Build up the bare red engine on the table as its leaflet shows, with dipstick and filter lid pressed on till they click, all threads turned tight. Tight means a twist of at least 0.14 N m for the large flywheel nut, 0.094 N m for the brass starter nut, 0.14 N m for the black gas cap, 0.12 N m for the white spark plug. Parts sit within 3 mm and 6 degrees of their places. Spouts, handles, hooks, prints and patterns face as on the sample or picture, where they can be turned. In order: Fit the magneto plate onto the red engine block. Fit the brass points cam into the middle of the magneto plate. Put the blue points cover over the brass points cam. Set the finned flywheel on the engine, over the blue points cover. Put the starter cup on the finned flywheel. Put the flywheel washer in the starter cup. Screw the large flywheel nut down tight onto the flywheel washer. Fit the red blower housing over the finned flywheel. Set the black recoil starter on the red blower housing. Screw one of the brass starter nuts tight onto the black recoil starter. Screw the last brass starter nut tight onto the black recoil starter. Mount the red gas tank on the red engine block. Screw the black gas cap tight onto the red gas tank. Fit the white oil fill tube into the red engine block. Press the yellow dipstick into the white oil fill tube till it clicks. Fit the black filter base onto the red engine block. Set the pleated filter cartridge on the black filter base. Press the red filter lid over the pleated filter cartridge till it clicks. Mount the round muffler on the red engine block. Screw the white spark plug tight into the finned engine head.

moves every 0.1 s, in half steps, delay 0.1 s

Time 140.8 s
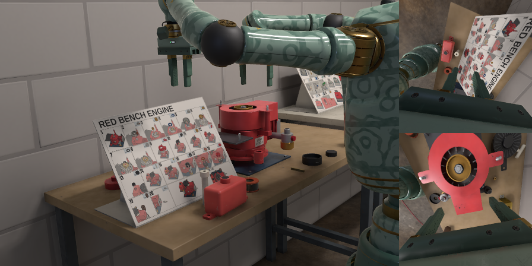C514 R545558658499600499427500569106e617510664 L481542550499600501420499560034e507513487

R500492500
hold
hold
B501499503
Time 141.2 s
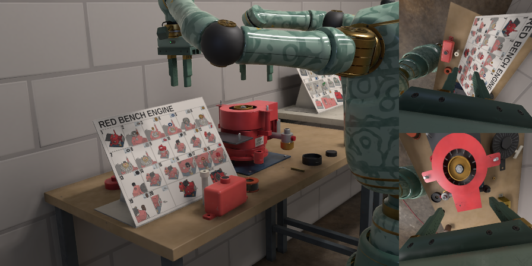C514 R545555658499600499427500568106e617509663 L481542550499600501420499560034e507513487

B502496512
B504492524
B507487536
B510483548
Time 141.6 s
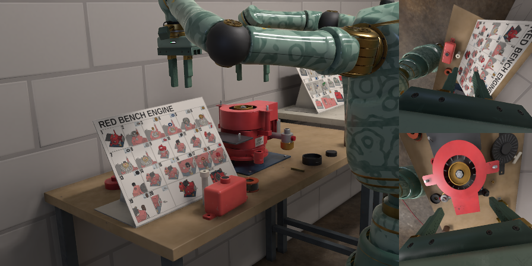C514 R540555656499600499424500565106e613509664 L482542545499600501417499556034e510513484

B511480558
B513478565
B514476571
B515475575
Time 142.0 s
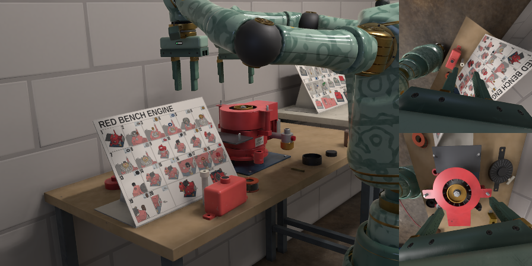C514 R523555647500600499413500550106e595509668 L486542527499600501409499540034e523513473

B515474576
B515474575
B515475573
B514477567
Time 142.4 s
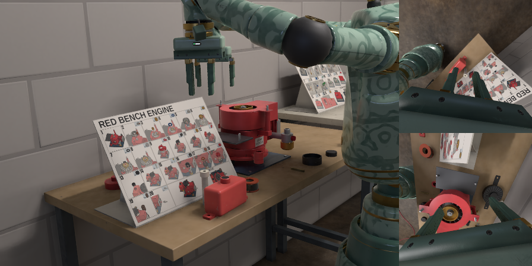C514 R505555632500600499404500529106e570509669 L496542507499600501402499518034e545513463

B512479560
B510483551
B508486541
B505490529
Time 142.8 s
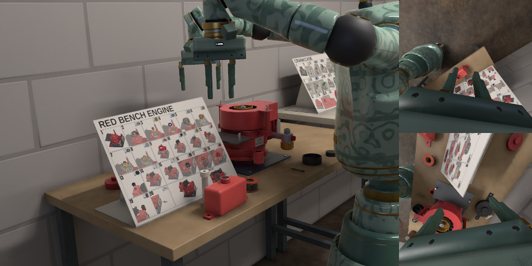C514 R494555618500600499401500512106e550509665 L506542493499600500400499501034e563513458

B503495516
hold
hold
hold
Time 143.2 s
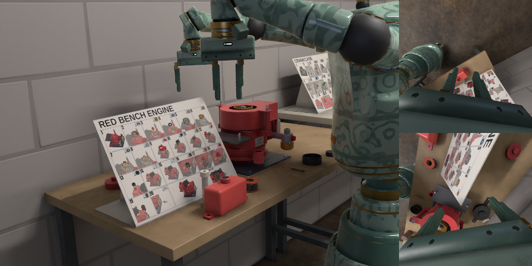C514 R491555614500600499400500508106e544509663 L509542490499600500400499497034e569513457

hold
R497502526500504500495
R491504552500508500483
R485508582500512500500
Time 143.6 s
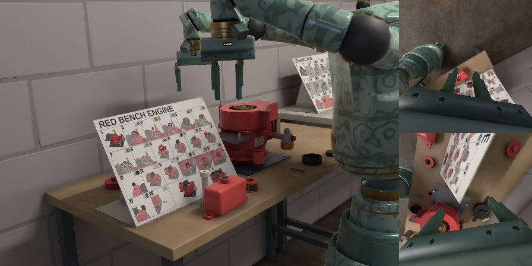C514 R491555617500600499400500510090e545509664 L509543490499600500400499497034e568513457

R481516600500516500490
R481536600500518500500
R485558590500518500488
R485576582502518501500
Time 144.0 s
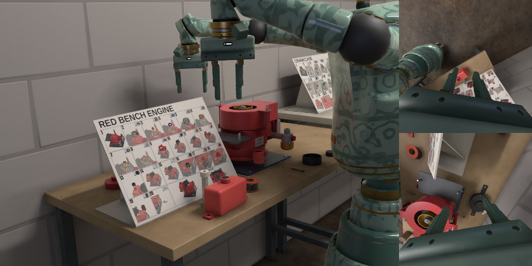C514 R486561638500600498402501522068e548512675 L509542490499600500400499497034e568513457

R486588577502518501493
R487592575501518503500
R487594574501518503500
R487592574500518500500
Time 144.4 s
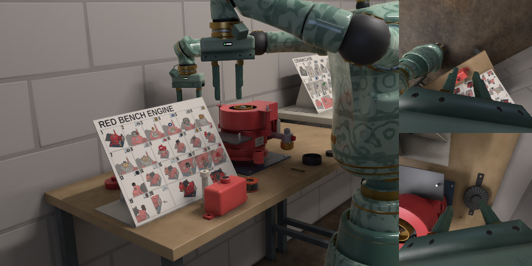C514 R483580655499600499406500535060e550523681 L509542490499600500400499497034e569513457

R487592571500518500500
R488592557501518503500
R492590542501516503500
R495572520502512501500
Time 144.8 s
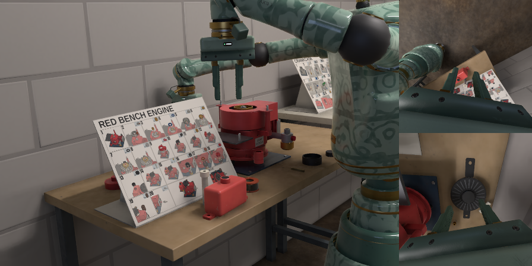C514 R480601668499600498412500547060e551534681 L509542490499600500400499497034e569513457

R499550506502508501500
R499524497
hold
hold
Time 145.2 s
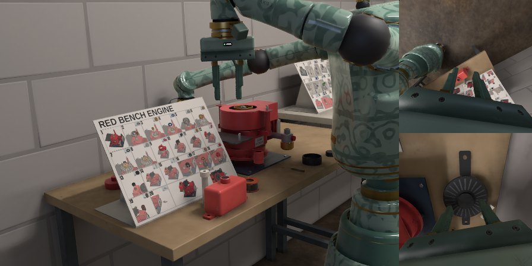C514 R480610670499600499414500552060e551540678 L509542490499600500400499497034e568513457

hold
R500518500
R500536500
R501538498
R500526500
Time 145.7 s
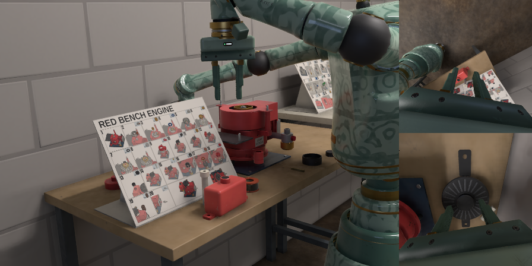C514 R479614670499600499414500552060e550543676 L509542490499600500400499497034e568513457

R500512500
R501504498499502502460
R500500500499502502460
R502498501500500500460
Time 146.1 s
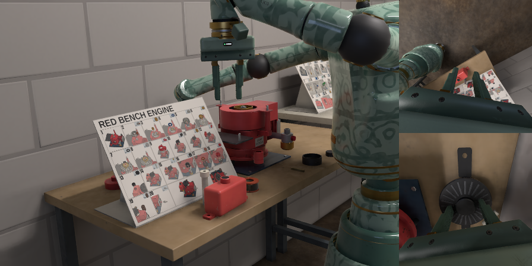C514 R479618670499600499415500552051e550545674 L509542490499600500400499497034e568513457

R502498501500500500490
R500496500500500500490
R500482500500500500490e499484506
R500462500
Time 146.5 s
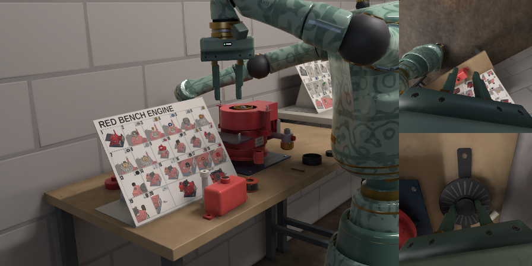C514 R479618670499600499415500552043e550545674 L509542490499600500400499497034e568513457

R502430501
R503402499
R500382500
R500374500
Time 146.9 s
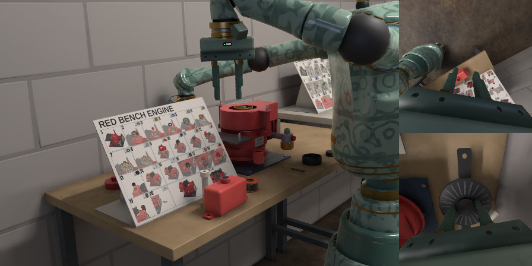C514 R479605670498600499415499552043e551537680 L509542490499600500400499497034e568513457

R501370498e498434515
R500372500500502500500e499432506
R500374500500510500500e498434499
R504376498500518500500e500436496
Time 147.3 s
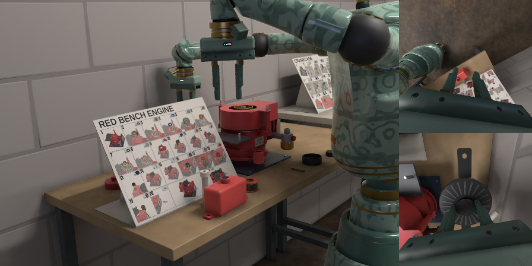C514 R480578670499600499415499553043e552524684 L509542490499600500400499497034e568513457

R517396491500532500500e510442506
R533414482500544500500
R560436468500554500500
R584450454500562500500
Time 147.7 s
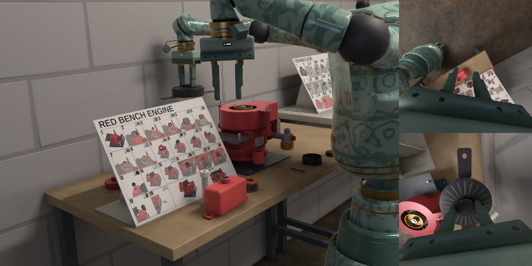C514 R483556668498600499429500570043e554511686 L509542490499600500400499497034e569513457

R602456448498568499500
R608460445498572499500
R612472442499572497500
R610486441499570497500
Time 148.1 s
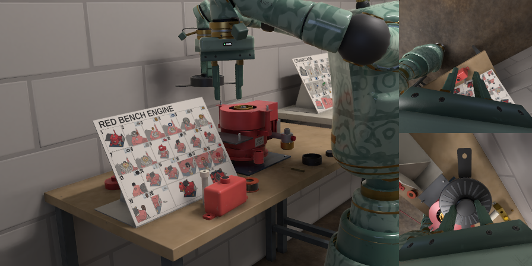C514 R503547658497600500471500596043e566501696 L509542490499600500400499497034e568513457

R604504444498568499500
R595524451498564499500
R572544463498556499500
R546556476498548499500
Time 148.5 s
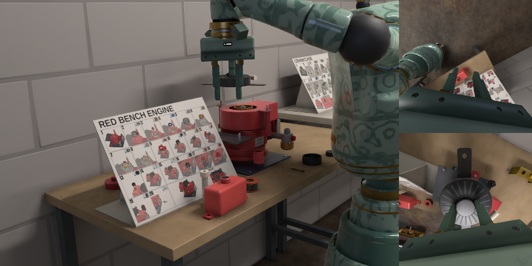C514 R525549646498600500522500598043e574494701 L509542490499600500400499497034e568513457

R523556488499538497500
R506544497499530497500
R503524499500516500500
hold
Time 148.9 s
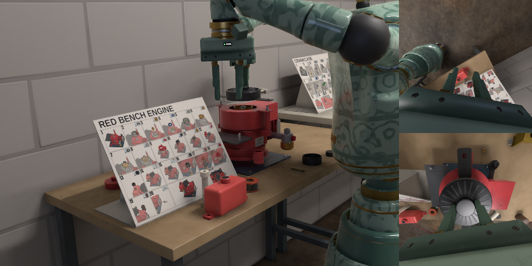C514 R531561643499600500550500587043e574496701 L509542490499600500400499497034e568513457

hold
R500496500
hold
hold
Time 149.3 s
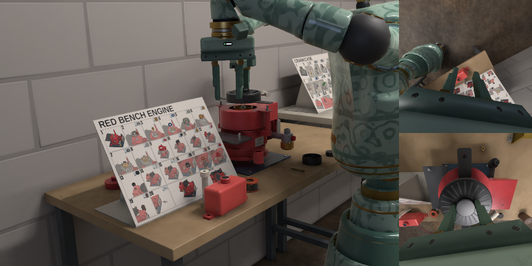C514 R531562643499600500552501586043e573497702 L509542490499600500400499497034e569513457

R500498500
R500500500498502499500
R500502500
R500506500
R502508501
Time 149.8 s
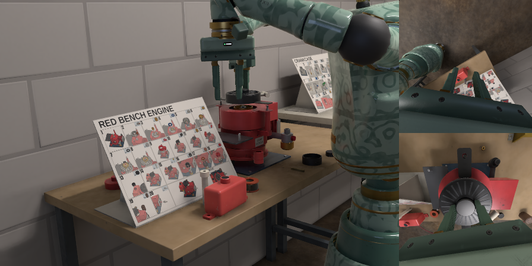C514 R531562643499600499552501585043e573497702 L509542490499600500400499497034e569513457

R502508501
R502508501
R502510501
R501510498
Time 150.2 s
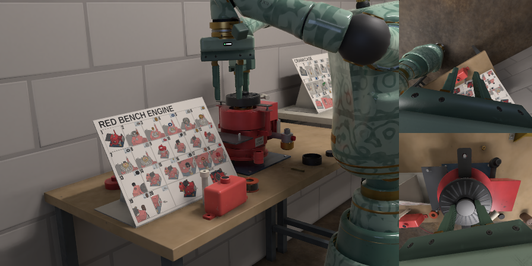C514 R531565643499600499552501585043e573498702 L509542490499600500400499497034e569513457

R501508498
R503508499
R502508501
R502508501
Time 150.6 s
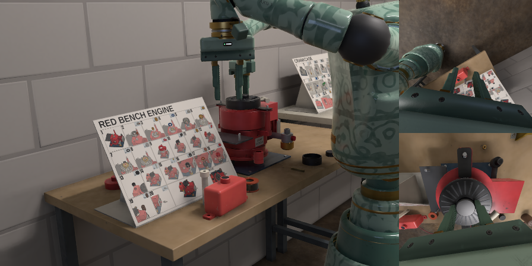C514 R531567643499600499552501585043e572500702 L509542490499600500400499497034e569513457

R500496500
hold
hold
hold
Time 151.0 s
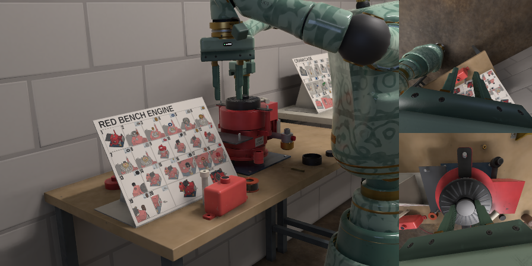C514 R531568643499600499552501585043e572500702 L509543490499600500400499497034e569513457

hold
hold
R502500501500500500510
hold
hold
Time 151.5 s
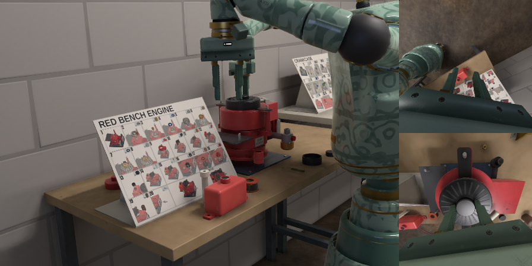C514 R531568643499600499552501585045e572500702 L509542490499600500400499497034e569513457

hold
R500496500
R500482500500492500500
R500464504500480500500
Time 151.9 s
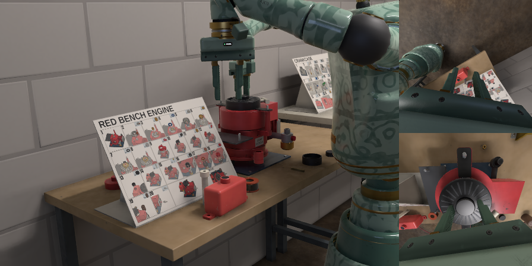C514 R531567643499600499552501586053e572500702 L509542490499600500400499497034e569513457

R494462522500458500497
R487472543502438501500
R479490560502424501497
R477502568500416500493
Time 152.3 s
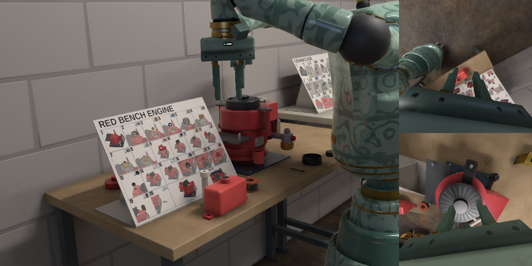C514 R529560650499600499518501598047e575500704 L509542490499600500400499497034e569513457

R476510569501414498500
R476514569502414501497
R477520568502414501500
R478526566502414501496
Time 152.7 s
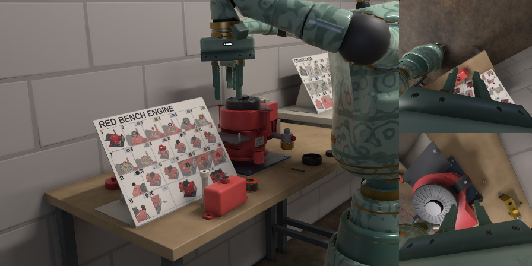C514 R523563665499600499455500589040e580508710 L509542490499600500400499497034e569513457

R479534560502414501500
R482544554500414500496
R486554545500414500500
R488562537501414503500
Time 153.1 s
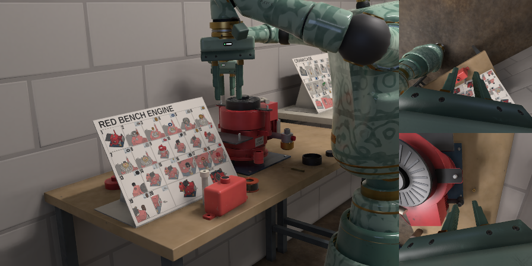C514 R519571677499600499410500544032e583516712 L509542490499600500400499497034e569513457

R489566531501414503500
R491566527502414501500
R492568526502412501500e497528498
R491568523499414502497
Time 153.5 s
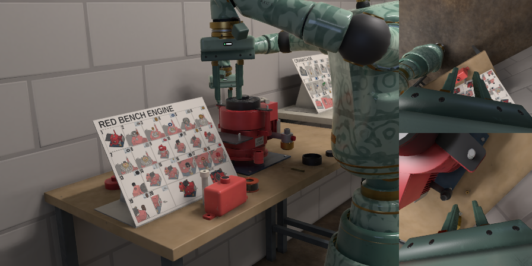C514 R516586684499600499402499481032e583525713 L509542490499600500400499497034e569513457

R494570518499418502500
R497574512500428500500
R499584506500454500500
R499594502
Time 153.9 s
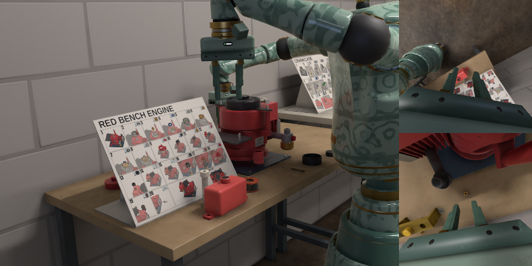C514 R515602688500600499427499432029e582532712 L509542490499600500400499497034e568513457

R500582500501496503500
R501558498
R501530498
hold
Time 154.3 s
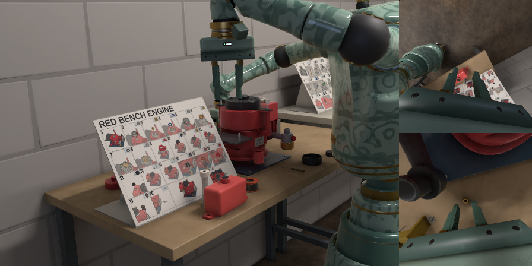C514 R515618688499600499430499429029e581539709 L509542490499600500400499497034e568513457

hold
hold
R501516498
R501534498
R503536499
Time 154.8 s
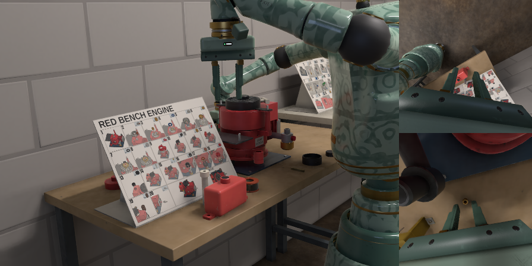C514 R514620688499600499429499429029e580540709 L509542490499600500400499497034e568513457

R502524501
R501512498
R500504500500502500471
hold
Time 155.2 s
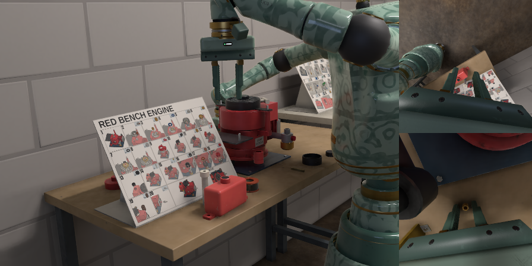C514 R515626688499600499429499429029e579543708 L509542490499600500400499497034e568513457

hold
hold
R502496501
R500482500
R500464500
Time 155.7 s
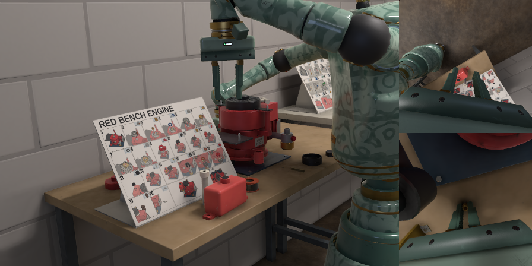C514 R515626688499600499429499430012e579543708 L509542490499600500400499497034e568513457

R501436498e506466513
R503412499500498500500
R502394501500494500500
R503388499500486500500
